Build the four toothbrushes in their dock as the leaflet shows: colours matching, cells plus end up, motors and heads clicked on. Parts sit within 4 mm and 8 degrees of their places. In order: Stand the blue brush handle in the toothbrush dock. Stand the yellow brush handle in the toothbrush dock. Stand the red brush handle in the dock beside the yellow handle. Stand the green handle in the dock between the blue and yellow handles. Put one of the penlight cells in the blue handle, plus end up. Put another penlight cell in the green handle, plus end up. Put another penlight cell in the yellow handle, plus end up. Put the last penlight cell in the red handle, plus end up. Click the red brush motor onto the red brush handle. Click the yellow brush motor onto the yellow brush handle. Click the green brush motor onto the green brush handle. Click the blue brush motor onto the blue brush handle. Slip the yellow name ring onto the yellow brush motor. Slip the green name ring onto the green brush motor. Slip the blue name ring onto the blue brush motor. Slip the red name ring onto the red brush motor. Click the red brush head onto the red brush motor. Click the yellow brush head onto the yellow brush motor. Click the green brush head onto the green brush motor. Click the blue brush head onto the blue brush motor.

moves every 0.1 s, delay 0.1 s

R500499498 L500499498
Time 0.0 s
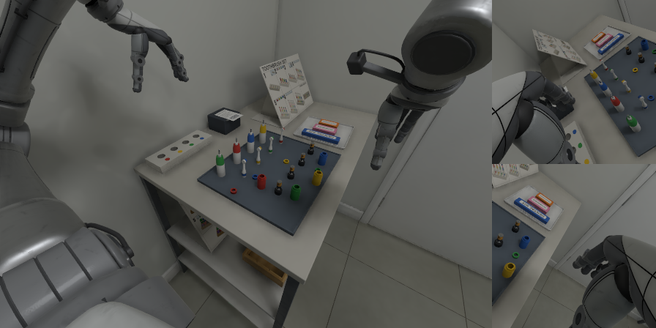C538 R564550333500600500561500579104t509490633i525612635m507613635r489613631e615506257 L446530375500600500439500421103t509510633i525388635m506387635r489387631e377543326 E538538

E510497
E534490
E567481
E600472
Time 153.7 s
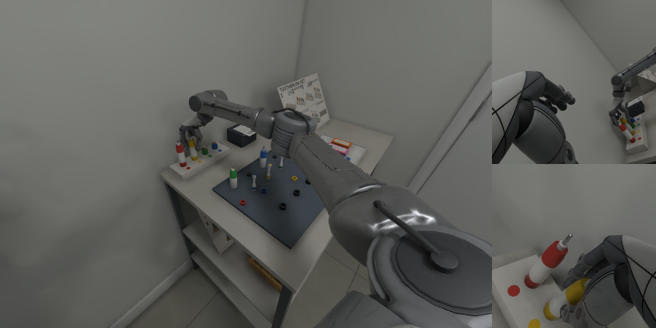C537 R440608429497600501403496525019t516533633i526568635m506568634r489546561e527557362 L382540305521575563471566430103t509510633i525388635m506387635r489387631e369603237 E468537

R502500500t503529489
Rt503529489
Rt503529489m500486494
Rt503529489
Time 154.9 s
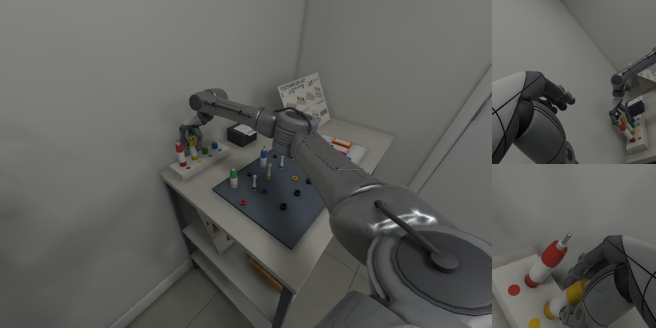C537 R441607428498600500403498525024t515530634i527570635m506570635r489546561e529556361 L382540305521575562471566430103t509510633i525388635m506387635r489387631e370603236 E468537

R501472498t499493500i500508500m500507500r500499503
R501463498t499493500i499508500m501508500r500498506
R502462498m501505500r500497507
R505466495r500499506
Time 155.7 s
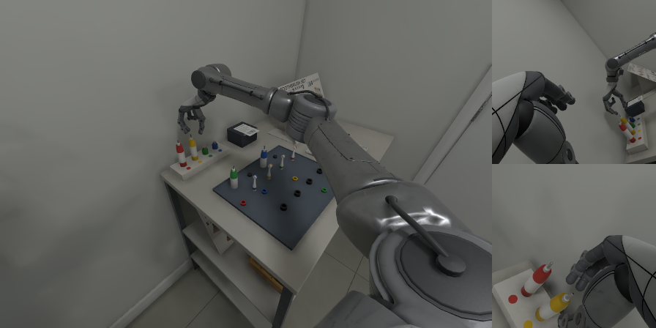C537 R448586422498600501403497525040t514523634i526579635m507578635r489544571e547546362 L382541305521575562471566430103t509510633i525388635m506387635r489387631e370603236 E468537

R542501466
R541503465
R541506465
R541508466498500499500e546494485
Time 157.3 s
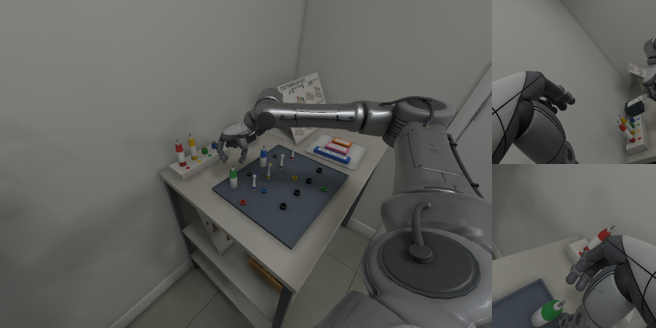C537 R485598391498600500403498526040t514523634i526579635m507578635r489544571e591544349 L382540305521575562471566430103t509510633i525388635m506387635r489387631e369602236 E468537

R499500499
hold
hold
hold
R500505499
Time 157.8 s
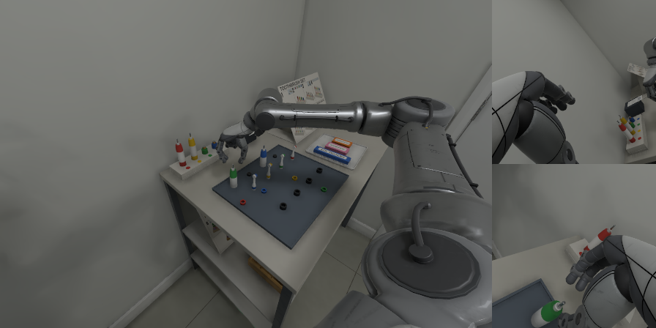C537 R485598391498600500403499526040t514523634i526579635m507578635r489544571e591544349 L382540305521575562471566430103t509510633i525388635m506387635r489387631e369602236 E468537

R500512499
R500524499
R501533499
R501533498
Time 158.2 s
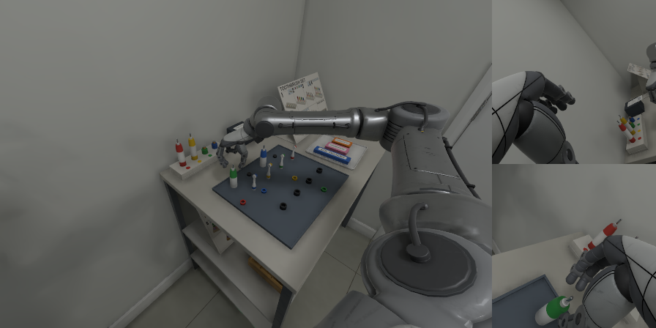C537 R485606391499600500403499526040t514523634i526579635m507578635r489544571e590547349 L382540305521575562471566430103t509510633i525388635m506387635r489387631e369602236 E468537

R500528498
R500520498
R500512499
hold
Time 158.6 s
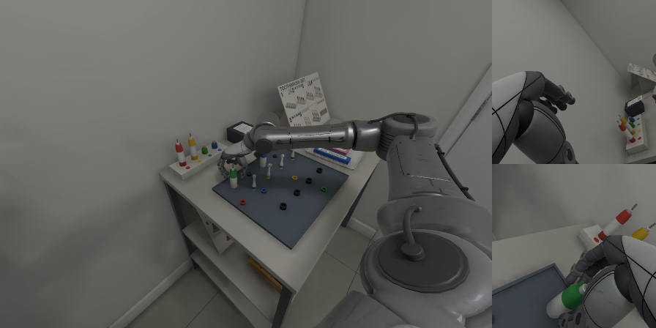C537 R485617391498600500403499526040t514523634i526579635m507578635r489544571e590554350 L382540305521575562471566430103t509510633i525388635m506387635r489387631e369602236 E468537

R500500499
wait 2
R500500499t500502500i500498500m500497500
Rt501504500i500496500m500496500
R500500499m500496500
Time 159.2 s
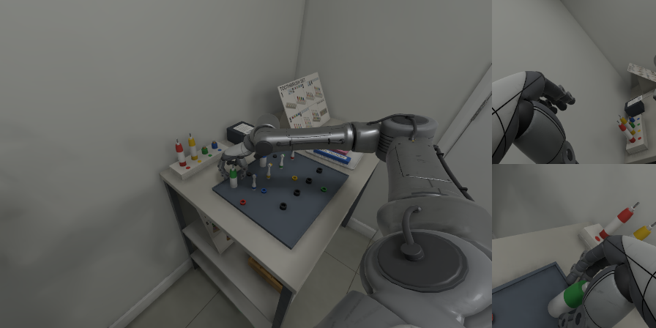C537 R485618391498600500403498526039t514523634i526578635m507578635r489544571e590554350 L382540305521575562471566430103t509510633i525388635m506387635r489387631e369602236 E468537

Rt500503500i500496500m500496500
Rt500503500i500496500m500496500
Rm500496500
Rt500503500i500496500m500496500
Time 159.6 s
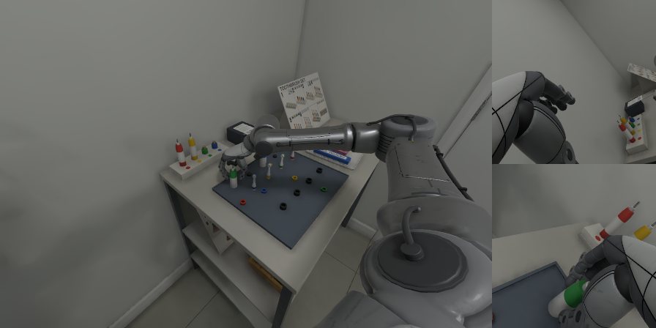C537 R485618391498600500403498526029t515528634i526572635m507572635r489544571e590554350 L382540305521575562471566430103t509510633i525388635m506387635r489387631e369602236 E468537

Rt500503500i500496500m500496500
Rm500496500
Rt500499500i500496500m500501500
R500496499t500501500i500501500m500499500
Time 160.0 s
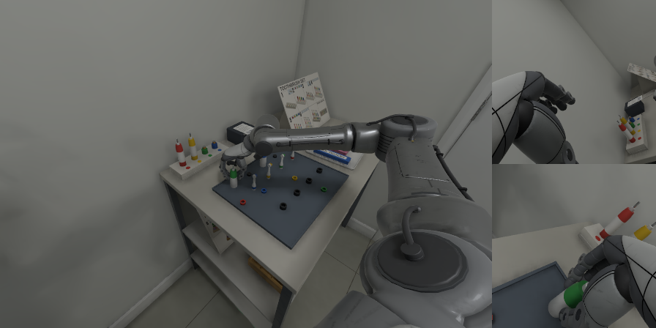C537 R485618391498600500403498526024t515529634i526569635m507569635r489544571e590554350 L382540305521575562471566430103t509510633i525388635m506387635r489387631e369602236 E468537

R500492499t501512498i499496499m500494498r500500498
R500488499t502524493i498491497m499489496r500500497
R500485499t502522494r500500497
R496481504500504499500t502521493i499489496m499488495r500500497e492491505
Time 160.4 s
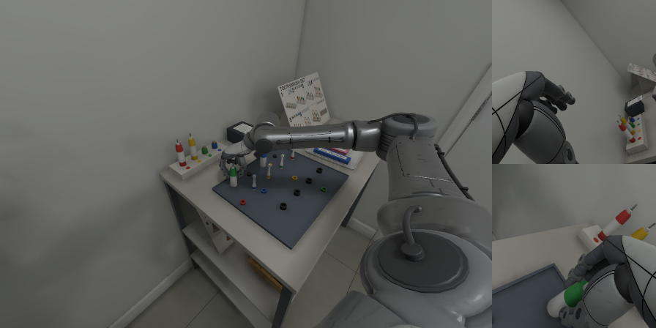C537 R485615391498600500403498526021t515532634i525568635m506568635r489544569e590552349 L382540305521575562471566430103t509510633i525388635m506387635r489387631e369602236 E468537

R491479512500508499500t501520494r500500497
R482478522500511500500t501520494r500500497
R476480531500512500500t501520493i498490497r500500497
R472480536500512500500t502522492i498489497r500501497
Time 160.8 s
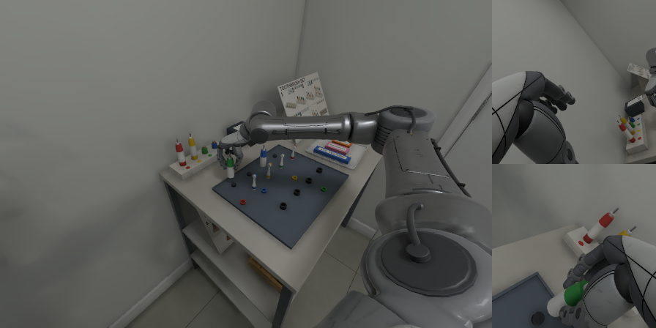C537 R481607397499600499406499535020t515531634i526567635m506567635r489544566e585550352 L382540305521575562471566430103t509510633i525388635m506387635r489387631e369602237 E468537

R471482538501512500500t502525491i497488496m500487494r500501497
R471483538501512500500t502528490i497486495m500486494r500501497
R471485539501512500500t502529489i497485495m500485493
R470487539502513500500t502529489r500501498e451499511
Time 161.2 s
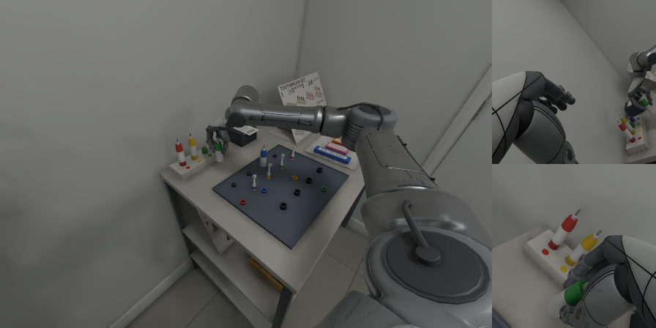C537 R469600413499600499414500551019t516532634i526568635m506567635r489545562e569551358 L382540305521575562471566430103t509510633i525388635m506387635r489387631e369602236 E468537

R470489539502513500500t502529489
R471492539502513500500t502529489r500502499
R473497536502513500500t502529489
R479504527502512500500t502529489
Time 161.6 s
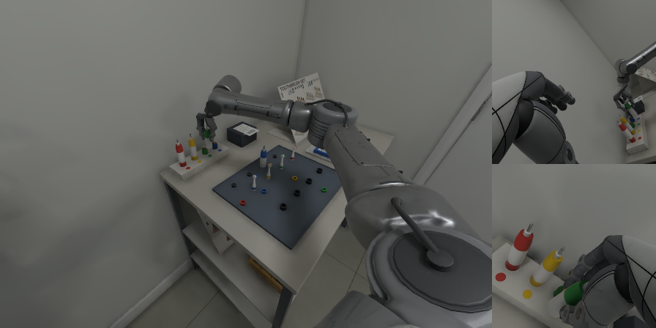C537 R455596432499600499427500568019t516532634i526568635m506567635r489546560e542551362 L382541305521575562471566430103t509510633i525388635m506387635r489387631e370603236 E468537

R486510518502510500500t502529489
R494511509502506500500t502529489
R499510502t502529489
R502506499501501500500t501529489
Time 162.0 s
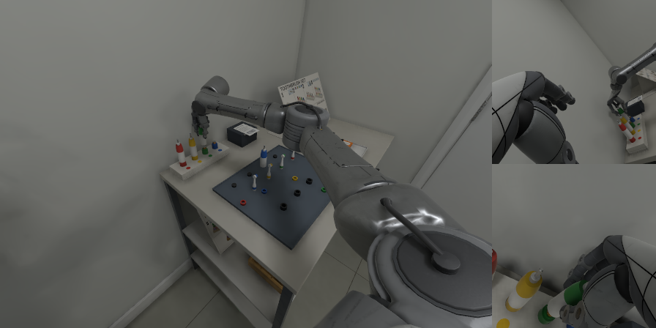C537 R450600439499600500435500576019t516532634i526567635m506567635r489547560e535554362 L382541305521575562471566430103t509510633i525388635m506387635r489387631e370603236 E468537

R501502499t501529489
Rt501529489
Rt501529489
Rt501529489
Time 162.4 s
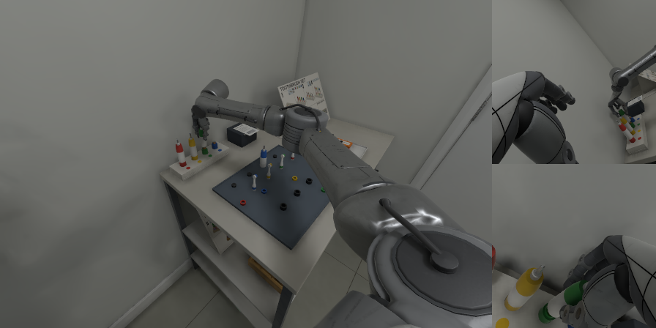C537 R450601439499600500435499576019t516532634i526567635m506567635r489547560e534554362 L382540305521575562471566430103t509510633i525388635m506387635r489387631e370603236 E468537

R501500498502500500500t501529489
R501501498t501529489m500485494
R501503499t501529489
R501504499t501529489
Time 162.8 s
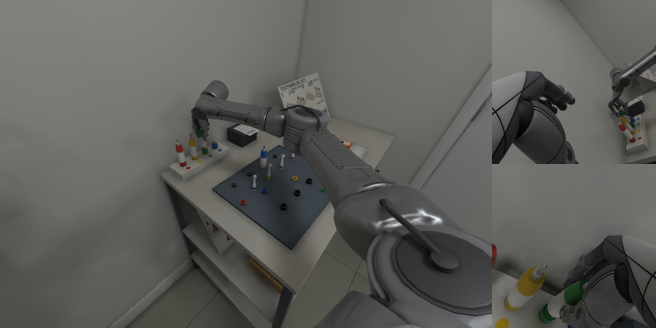C537 R450602439499600502435498576019t516532634i526567635m506567635r489547560e535555362 L382540305521575562471566430103t509510633i525388635m506387635r489387631e370603236 E468537

R501505498t501529489
R501505498t501529489
R501505499t501529489
R501505499t501529489
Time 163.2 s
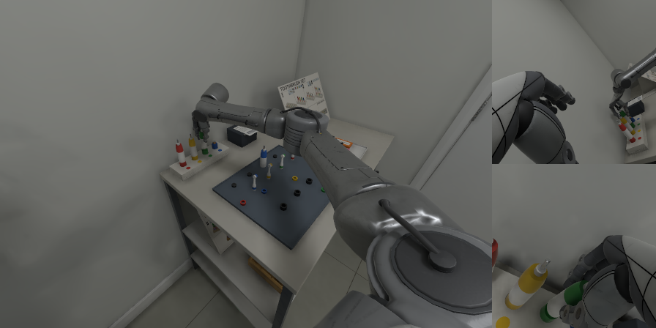C537 R450605439499600502435498576019t516532634i526567635m507567635r489547560e535556362 L382540305521575562471566430103t509510633i525388635m506387635r489387631e370603236 E468537

R501504499t500529489
R501505498t500529489
R501507499t500529489
R501509500t500529489
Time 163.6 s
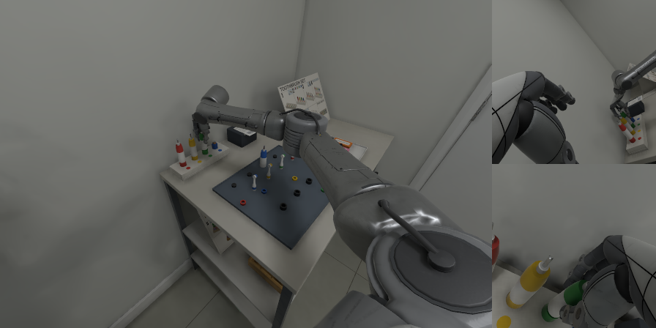C537 R449606439499600502435498576019t516532634i526567635m507567635r489547560e535557362 L382540305521575563471566430103t509510633i525388635m506387635r489387631e370603236 E468537

R502512500t500529489
R502513499t500529489
R502511499t500529489e496503500
R502513499t500529489e495503500
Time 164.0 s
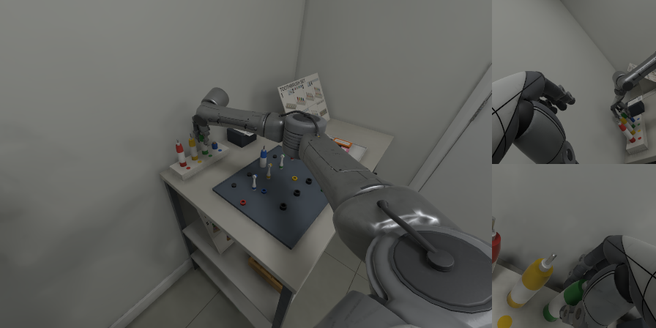C537 R449607440499600503435497576019t516532634i526567635m507567635r489547560e534558362 L382541305521575563471566430103t509510633i525388635m506387635r489387631e370603237 E468537

R502515499t503529489
R501518499t503529489
R501519499t503529489
R501501501500500500500t503529489
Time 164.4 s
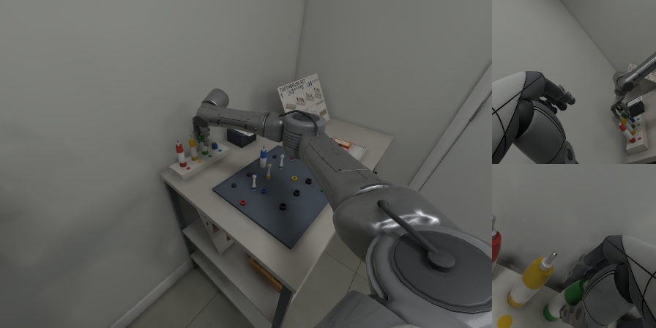C537 R449608441499600503435497576019t516532633i526567635m507567635r489547560e534558363 L382541305521575563471566430103t509510633i525388635m506387635r489387631e370603237 E468537

R502500500499500499500t503529489
R501502500t503529489
R501502497500500500500t503529489m499485493
R502502497t503529489
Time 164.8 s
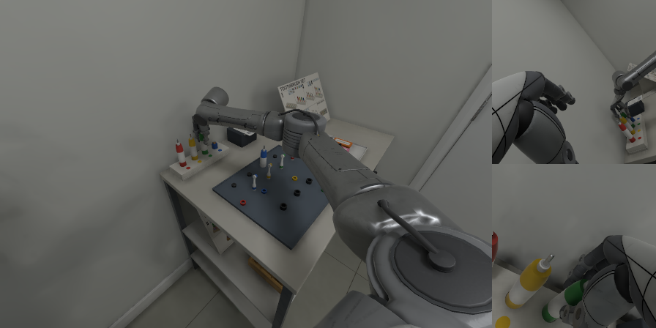C537 R449607440499600502435498576019t516532634i526567635m507567635r489547560e535557362 L382541305521575562471566430103t509510633i525388635m506387635r489387631e370603236 E468537

Rt503529489
Rt503529489
Rt502523492i498489496m500489495
R501501498t501508498i499496499m500496499
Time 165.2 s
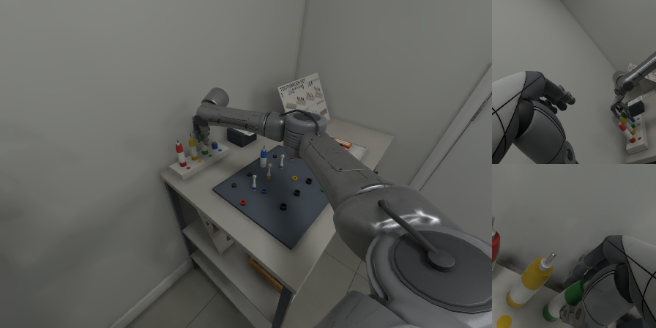C537 R449607440499600503435497576019t516532634i526567635m506567635r489547560e535557362 L382540305521575562471566430103t509510633i525388635m506387635r489387631e370603236 E468537

R501500498t500499500i500501500m500501500
hold
R501498499i500501500m500501500
R501492499t500500499i500501500m500501500
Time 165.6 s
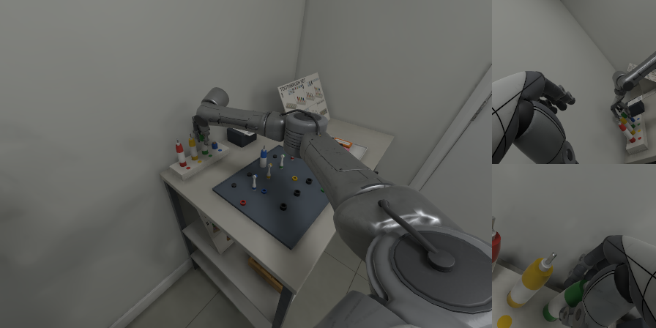C537 R449607439499600503435497576023t515530634i526569635m506568635r489547560e535557362 L382541305521575562471566430103t509510633i525388635m506387635r489387631e370603236 E468537

R501484499t500498500i500503500m500503500
R501470498t499494500i500507500m500508500r500498503
R501460498t499492501i500509500m501509500r500497507
R505460498t499495500i500506500r500497507
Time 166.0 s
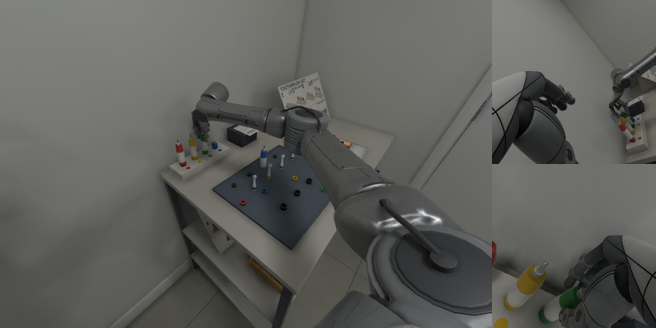C537 R450599439499600503435497576032t515526634i526574635m506574635r489546562e536552362 L382541305521575562471566430103t509510633i525388635m506387635r489387631e370603236 E468537

R512467497499500499500r500498507
R526477493e523486501
R541486490r500500503
R553493488r500500502
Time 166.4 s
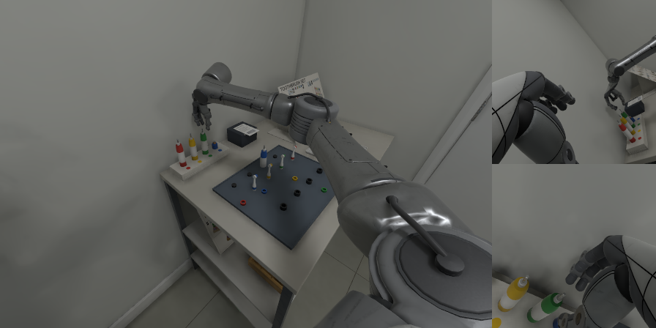C537 R457587438500600502435498576039t514523634i526578635m507579635r489543570e547546362 L382541305521575562471566430103t509510633i525388635m506387635r489387631e370603236 E468537

R557497487
R558502486
R557504486
R556506486
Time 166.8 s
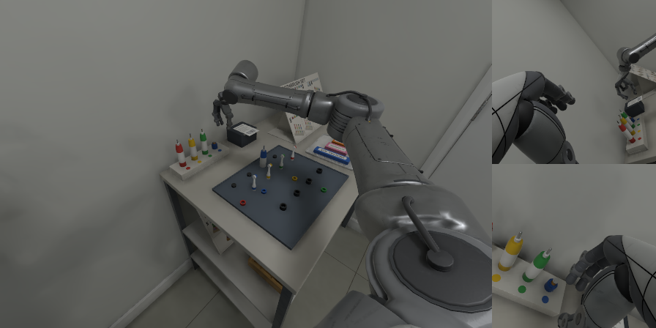C537 R480586432500600503435498576040t514523634i526578635m507579635r489543571e571545358 L382541305521575562471566430103t509510633i525388635m506387635r489387631e370603236 E468537

R556507486e547493481
R556510486e544491479
R554513487
R546518489498500500500
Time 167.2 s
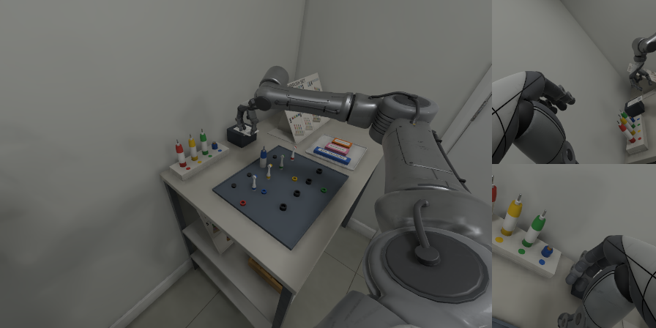C537 R504590427500600503435498576040t514523634i526578635m507579635r489543571e591542348 L382541305521575562471566430103t509510633i525388635m506387635r489387631e369603236 E468537

R535520491
R520518495
R507514497
hold
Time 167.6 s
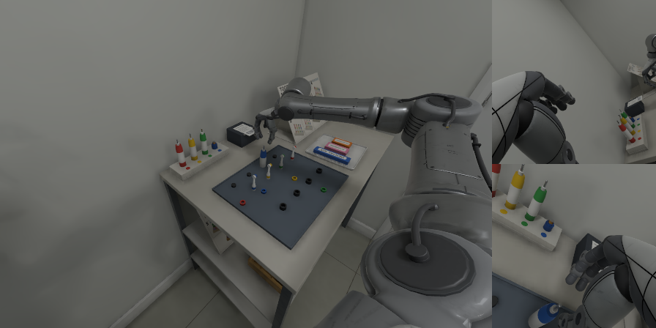C537 R516597424499600501435499576040t514523634i526578635m507579635r489543571e598541344 L382540305521575562471566430103t509510633i525388635m506387635r489387631e369603236 E468537

hold
R500499498
hold
R500500499
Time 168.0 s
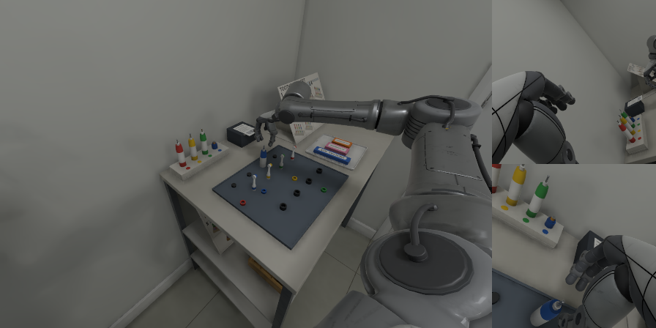C537 R516599424499600501435499576040t514523634i526578635m507579635r489543571e598542344 L382541305521575562471566430103t509510633i525388635m506387635r489387631e369603236 E468537

R500505499
R500512498
R500524498
R500532499
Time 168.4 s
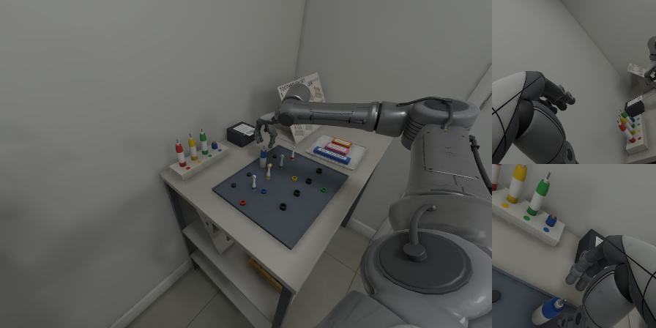C537 R516602424500600501435499576040t514523634i526578635m507579635r489543571e598543344 L382541305521575562471566430103t509510633i525388635m506387635r489387631e369603236 E468537

R500533499
R499528498
R500520498
R500511498
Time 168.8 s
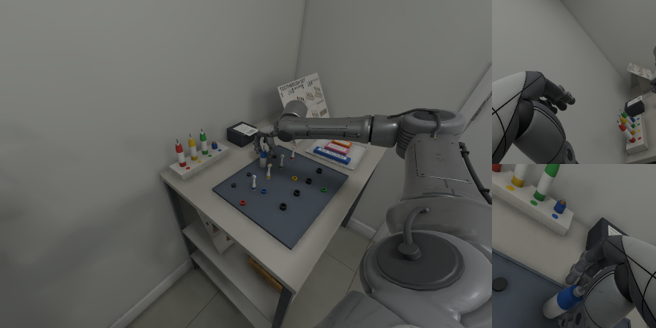C537 R516615424500600501435499576040t514523634i526578635m507579635r489543571e597550345 L382541305521575562471566430103t509510633i525388635m506387635r489387631e369603236 E468537

R500504499
hold
hold
hold
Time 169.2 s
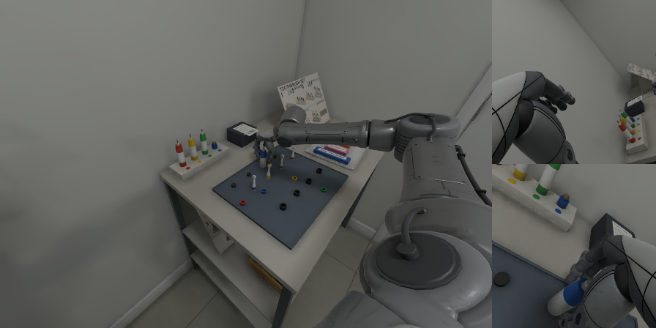C537 R516618424499600501435499576040t514523634i526578635m507579635r489543571e597551345 L382541305521575562471566430103t509510633i525388635m506387635r489387631e369603236 E468537

R499499498t500502501i500497500m500496500
R498500499t501504501i500495500m500495500
R498500499m500495500
Rt501505500i500495500m500495500
Rt501505500i500495500m500495500
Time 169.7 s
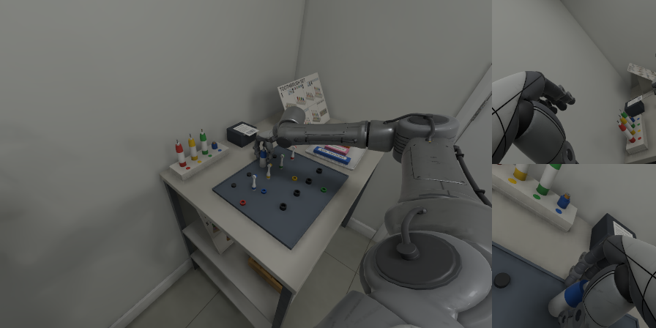C537 R515619424499600501435499576031t515526634i526574635m507574635r489543571e597552345 L382541305521575562471566430103t509510633i525388635m506387635r489387631e369603236 E468537

Rt501505500i500495500m500495500
Rt501505500i500495500m500495500
Rt500500499i500495500m500499500
Rt501507498i499497499m500497498
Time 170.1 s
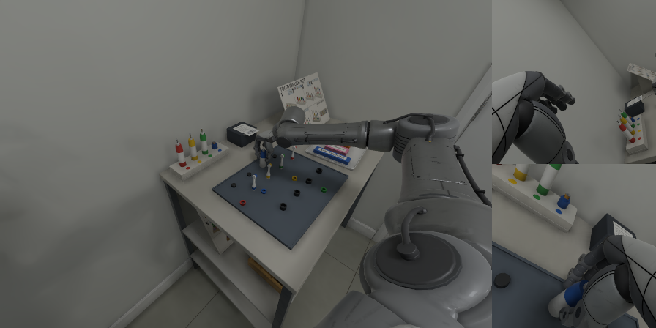C537 R515619424499600501435499576023t515530635i526569636m507569636r489543571e597552345 L382541305521575562471566430103t509510633i525388635m506387635r489387631e369603236 E468537

R500498499t502519494i498493497m500492496r500501498
R500495499t503529490i498489496m500488495r500500497
R500491498t502523493i498490497m500490496r500500497
R500488498t502521493r500500497
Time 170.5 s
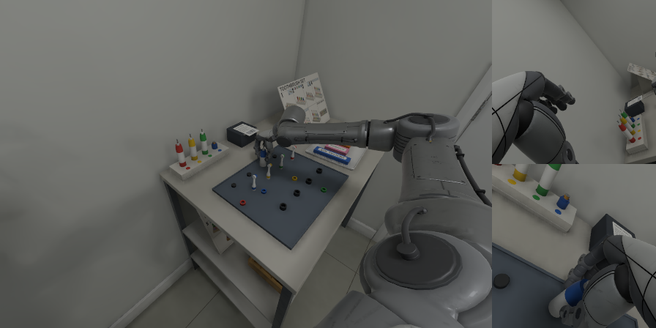C537 R516617424499600501435499576020t516532634i526568635m507569635r489543569e597551345 L382541305521575562471566430103t509510633i525388635m506387635r489387631e369603236 E468537

R499485499t502521493i498489496m499489495r500500497e498492502
R493481502t502522493r500500497
R484478506500501500500t502523492r500500497
R472478512500502500500t502524492r500501497
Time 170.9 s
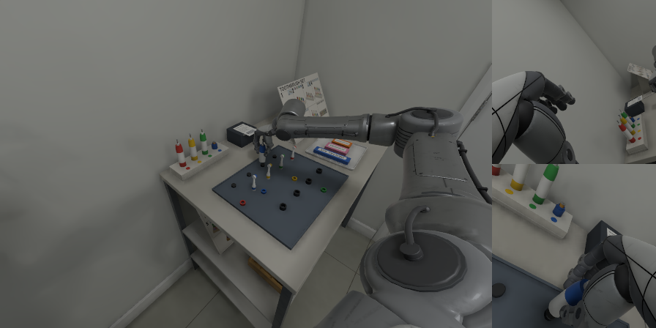C537 R514611425499600501436499576020t516532634i526568635m506568635r489543565e596548346 L382541305521575562471566430103t509510633i525388635m506387635r489387631e369603236 E468537

R462478517t502524492i498488497m500488496r500501497
R456480519500502500500t502526491i498487496m500488495r500501497
R454482519501502500500t502529489i498486495m499486494r500501498
R454483519501502500500t503529489i498485495
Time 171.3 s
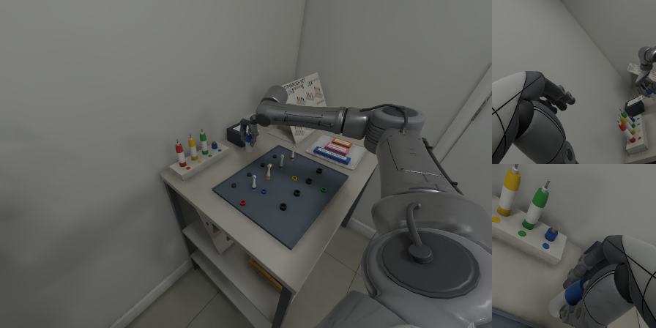C537 R497603433499600500438499578020t516532634i526568635m507568635r489545562e583550353 L382541305521575562471566430103t509510633i525388635m506387635r489387631e370603236 E468537

R454484520t502529489r500502499
R453486520501502500500t502529489i497486495m500486494e443500515
R453489520t502529489e440498512
R454491520502502500500t502529489
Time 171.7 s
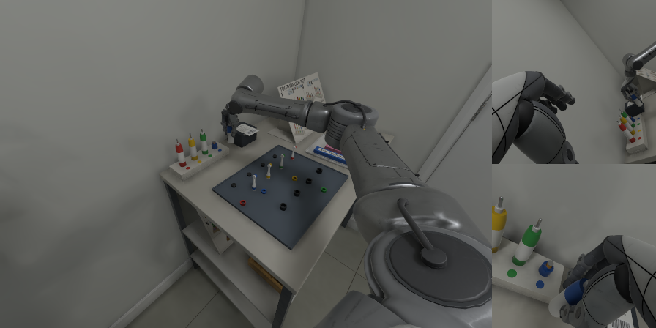C537 R478597442499600500440500580019t516533634i526568635m506568635r489547560e562551360 L382541305521575562471566430103t509510633i525388635m506387635r489387631e370603236 E468537

R457495519t502529489
R466503515502502500500t502529489i497485494
R477510510t502529489
R489512505501501500500t502529489
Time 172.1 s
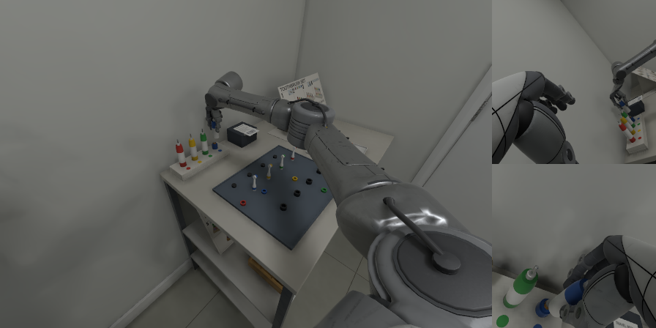C537 R461598449499600500441499581019t516533634i526568635m506568635r489547560e538551362 L382541305521575562471566430103t509510633i525388635m506387635r489387631e370603236 E468537

R497510501501501500500t502529489
R501506499t502529489
Rt502529489
Rt502529489
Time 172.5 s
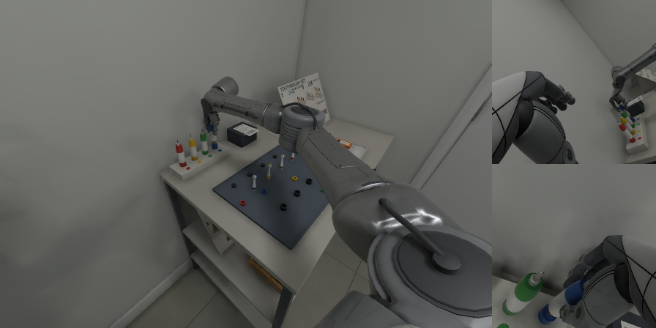C537 R459601450499600501442499581019t516533634i526568635m506568635r489547560e532553362 L382541305521575562471566430103t509510633i525388635m506387635r489387631e370603236 E468537

Rt501529489
Rt501529489
Rt501529489
R502499498t501529489
R503499498t501529489
Rt501529489
Rt501529489
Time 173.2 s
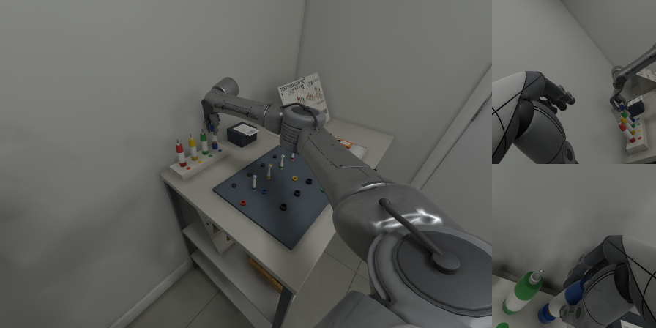C537 R460602451499600501442499582019t516533634i526568635m506568635r489547560e533554362 L382541305521575562471566430103t509510633i525388635m506387635r489387631e370603236 E468537

Rt501529489
Rt501529489
R500499498t501529489
R501501497501500501500t501529489
R501503497t500529489
R501505498501500501500t500529489
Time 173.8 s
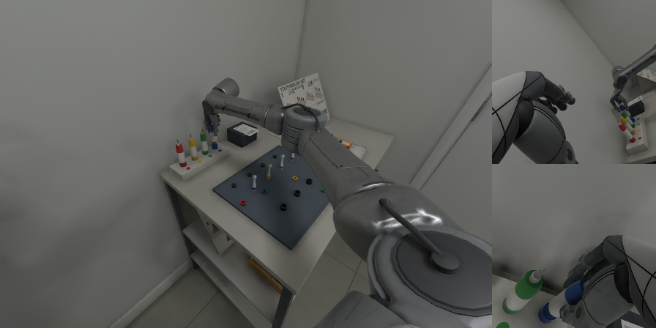C537 R460603450499600502442498582019t516533634i526568635m506568635r489547560e534555362 L382541305521575562471566430103t509510633i525388635m506387635r489387631e370603236 E468537

R500505498t500529489
R501505498t500529489
R501504498t500529489
R501505499t500529489
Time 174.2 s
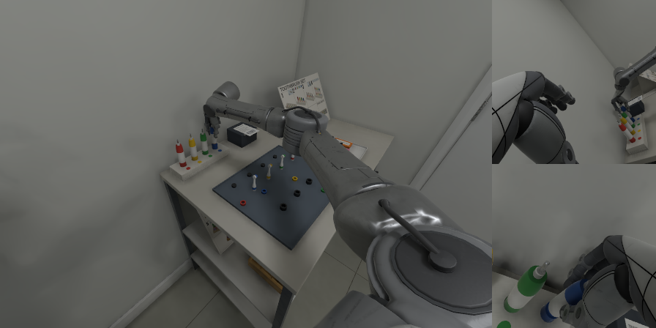C537 R460605450498600502442497581019t516533634i526568635m506568635r489547560e535556362 L382541305521575562471566430103t509510633i525388635m506387635r489387631e370603236 E468537

R501505499t500529489
R501504498t500529489
R501504498t500529489
R501504498t500529489
